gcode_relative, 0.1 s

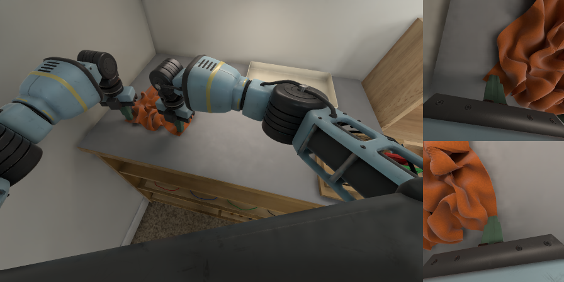R 584 34 18, 0 0 -100, -54 -84 0, 0. L 678 223 16, 0 0 -100, -16 -99 0, 0. Base. Head -10 55. Camera 193 -12 478, 56 -10 -82, -17 -98 0

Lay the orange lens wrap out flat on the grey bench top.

T1 G91 G1 X0.0 Y-0.2 Z-2.6
T2 G91 G1 X-0.2 Y0.1 Z-2.2
